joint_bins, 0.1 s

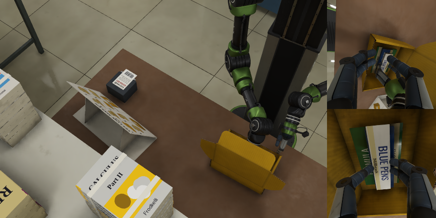R joints -43 2 90 -30 -64 -130, 440 43 53, 0 -1 -100, -100 2 0, 34, tips 0 -25 144, 12 25 146, -12 25 146. L joints -32 -36 130 -45 -51 -121, 352 151 149, 34 0 -94, 93 17 34, 24, tips 0 21 145, 12 -20 147, -12 -20 146. Torso joints 734. Base. Camera 1244 136 1730, -44 -29 -85, -51 86 -3

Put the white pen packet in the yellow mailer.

128 128 128 128 128 128 38 128 128 128 128 128 128 128 128 128 128 128 128 128 128 128 48 128 128 128 128 128 128 128 128 128 128 128 128 128
